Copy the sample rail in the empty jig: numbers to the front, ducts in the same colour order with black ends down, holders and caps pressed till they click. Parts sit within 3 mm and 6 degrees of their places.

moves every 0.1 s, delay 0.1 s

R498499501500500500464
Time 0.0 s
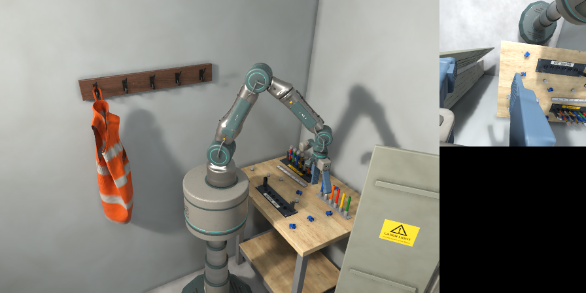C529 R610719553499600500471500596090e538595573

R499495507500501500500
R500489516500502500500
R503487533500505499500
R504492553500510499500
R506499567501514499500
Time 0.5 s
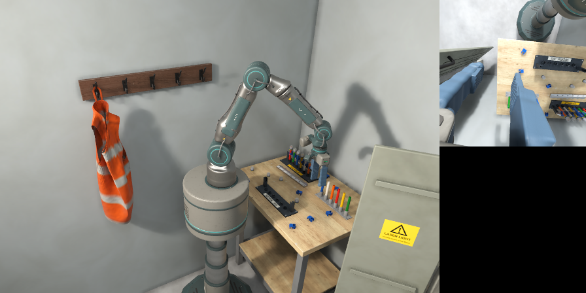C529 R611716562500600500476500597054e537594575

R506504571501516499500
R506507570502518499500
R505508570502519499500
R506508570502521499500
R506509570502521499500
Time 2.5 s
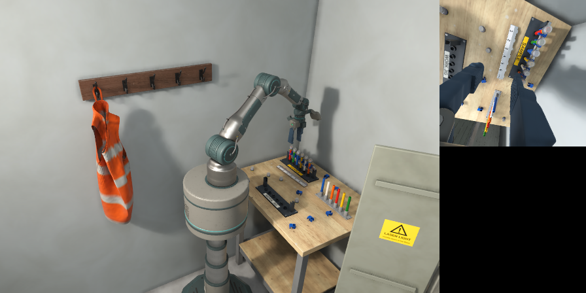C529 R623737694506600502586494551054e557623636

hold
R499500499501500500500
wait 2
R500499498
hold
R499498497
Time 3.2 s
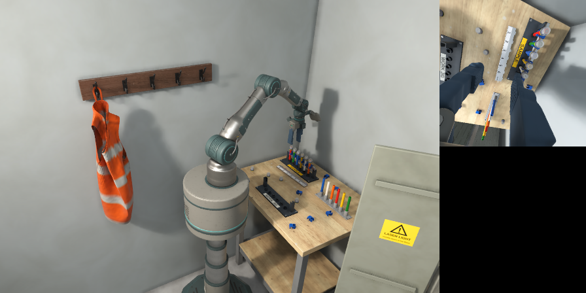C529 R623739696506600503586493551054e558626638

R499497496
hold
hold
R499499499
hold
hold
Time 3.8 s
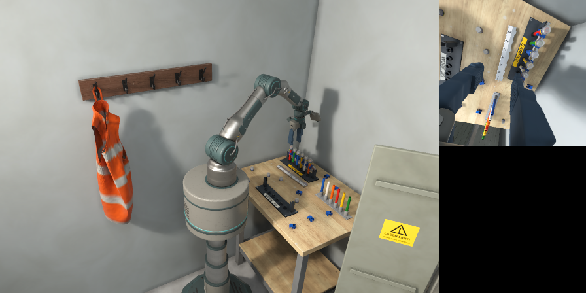C529 R623739695506600503586493551054e558625637

R499501499
R499505499e502510501
R499511498e502516501
R499516498e502522500
R499520498e502524501
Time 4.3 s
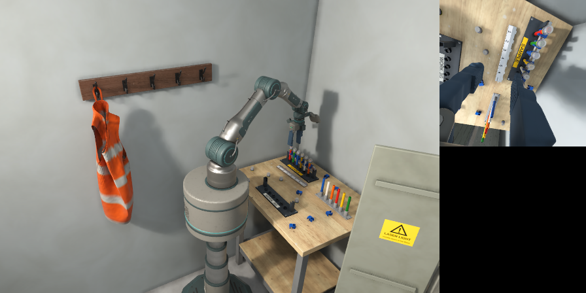C529 R623742695506600503586493551054e558628637

R499525499e503527502
R499525499e503527502
R500524499e503527502
R499521498e502525501
R499521498e502525501
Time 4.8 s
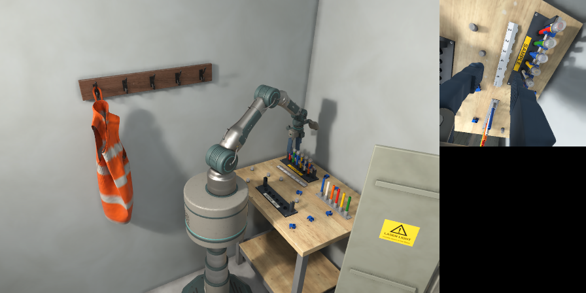C529 R623755695506600503586493551054e559640638

R499519498e501524501
R499520499e502525501
R499519499e502524501
R499519499e502524501
R500519499e502524501
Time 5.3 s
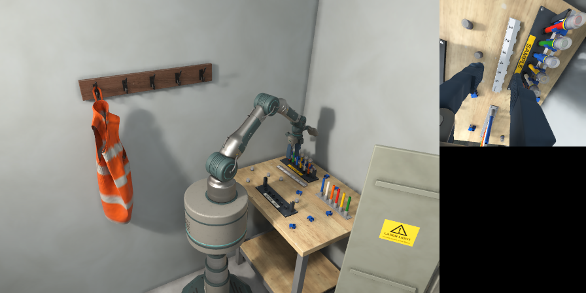C529 R623766695506600503586493551054e559651638

R500519498e502524501
R499520498e502524501
R499519499e501524501
R499521499e502525501
R499520499e502525501
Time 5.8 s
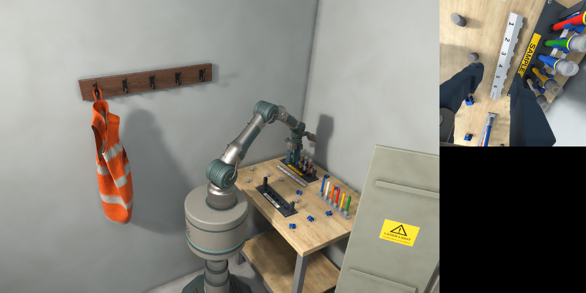C529 R623777695506600503586493551054e559662638

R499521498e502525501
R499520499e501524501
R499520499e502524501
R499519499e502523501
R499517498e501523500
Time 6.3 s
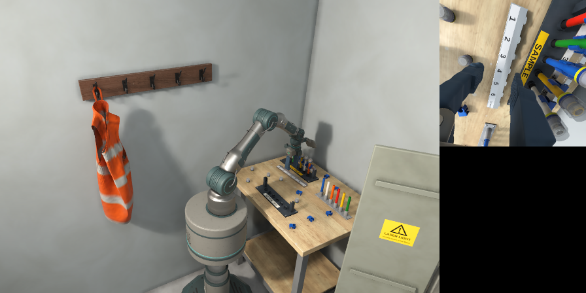C529 R623788695506600503586493551054e559673638

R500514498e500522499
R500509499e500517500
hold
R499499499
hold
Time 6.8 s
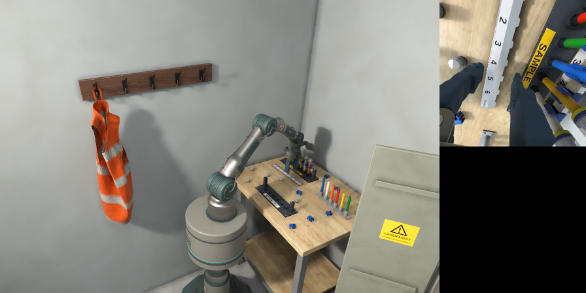C529 R623793695506600503586493551054e558680637

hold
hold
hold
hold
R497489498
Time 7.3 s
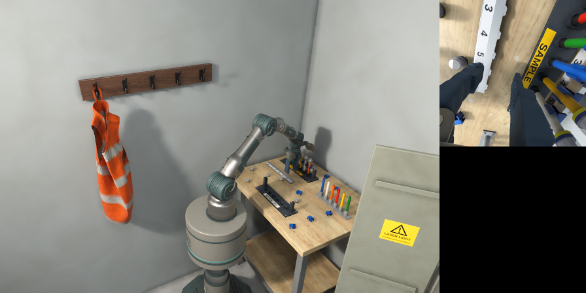C529 R623793695506600503586493551054e558680637

R494478496500500502500
R487467493498500504500
R483465490497500506500
R483473492
R488486494
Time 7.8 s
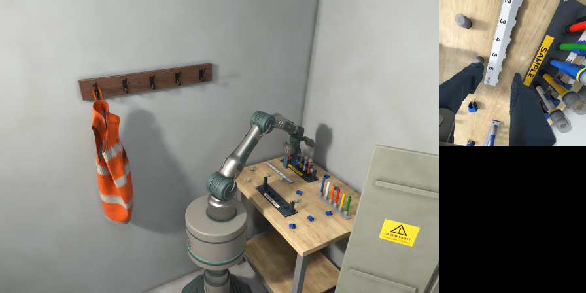C529 R618781692501600501586499551054e555675634

R494496496
hold
R499499498
hold
hold
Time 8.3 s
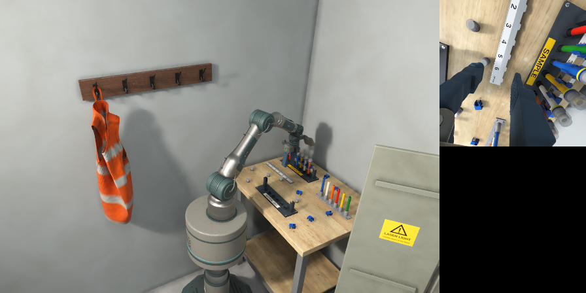C529 R616779691500600500586500551054e553673633

hold
hold
R499498500
hold
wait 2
B500499500
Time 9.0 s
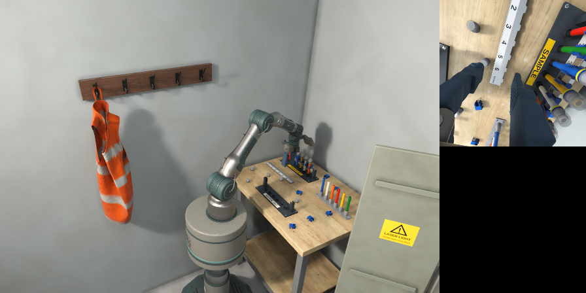C529 R616779692500600500586500551054e553672633

B499493500
B498481500
B497466500
B495452499
B494443499
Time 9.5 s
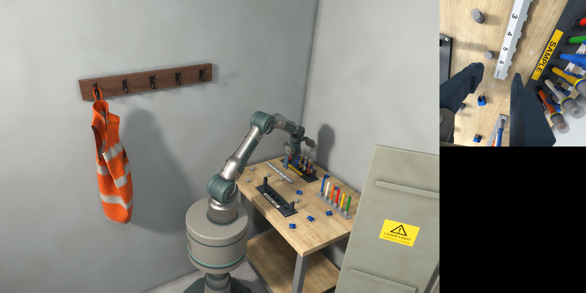C529 R618779683500600500586500551054e554672626

B494437499
B494435500
B494436500
B494441499
B495450499
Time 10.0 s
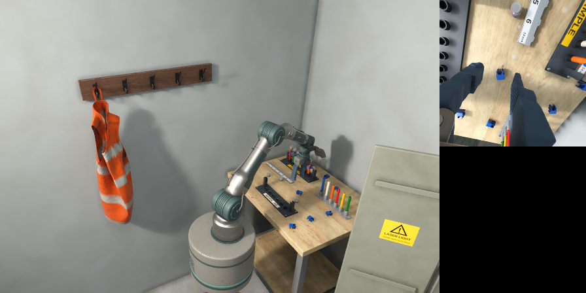C529 R624779651500600500586500551054e561672596

B496463499
B498477500
hold
hold
hold
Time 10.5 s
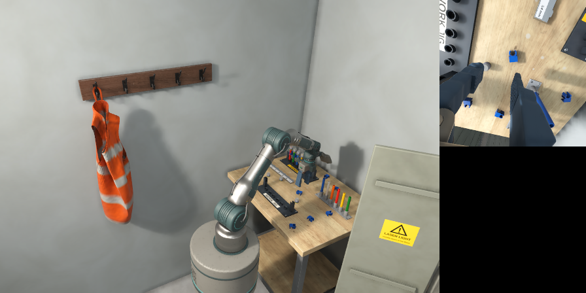C529 R627779637500600501586500551054e564673579

R499499499
hold
hold
hold
R496493504500497500500
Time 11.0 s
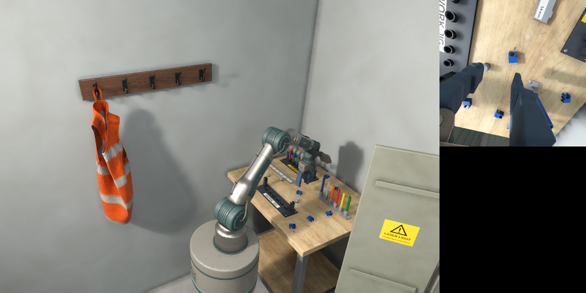C529 R627779638500600500586500551054e564673579

R493489511500491500500
R488489522501479501500
R484494528501469501500
R483498530501462501500
R484500528502460501500
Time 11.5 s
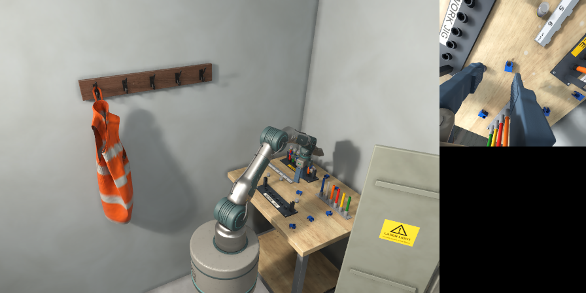C529 R622776647499600501565500576054e562674583

R485501526503460502500
R485502524503461502500
R486502523503461501500
R487502522503461501500
R487502522503461501500
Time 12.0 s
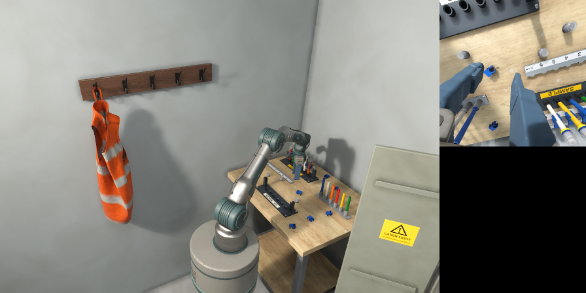C529 R615778660495600502501498600054e561679590

R488503522504461501500
R487503522504460500500
R488503521504460500500
R487503521504461500500
R487504521505461501500
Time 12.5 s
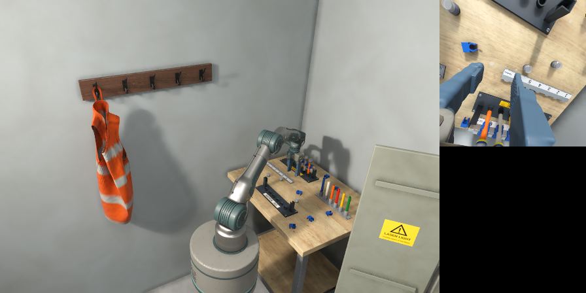C529 R609780672492600503436492577054e560685596

R487504521505461501500
R487504521505461500500
R487504522506461499500
R486505523506461499500
R486506525506461500500
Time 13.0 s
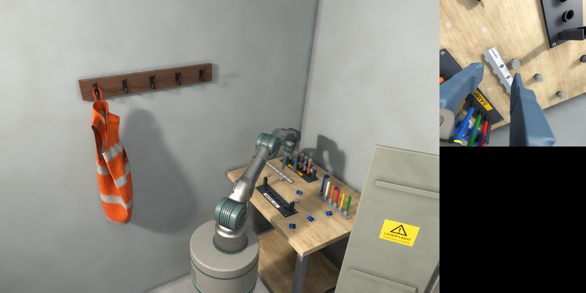C529 R603783684488599506402488518054e559692603

R485509526506461500500
R485511527506463499500
R484513525506467499500
R488515519504478499500
R493517511502490500500
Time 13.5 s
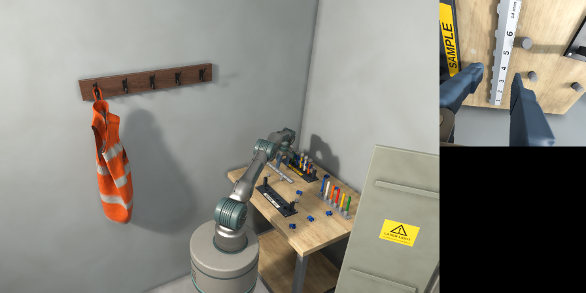C529 R595789697485599506411489455054e558705611

R496511504501497500500
R498505500
hold
hold
hold
R501505500
